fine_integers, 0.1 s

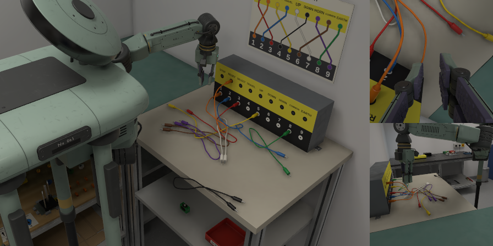R 795 183 158, 9 6 -99, -55 84 0, 21. Base. Camera -312 -833 997, 57 58 -58, 73 -68 3
79544,18337,15785,-8738,29139,437,2059,0,0,0

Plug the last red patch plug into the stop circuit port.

76397,20495,14035,-14482,26627,928,2059,1,-7,-1
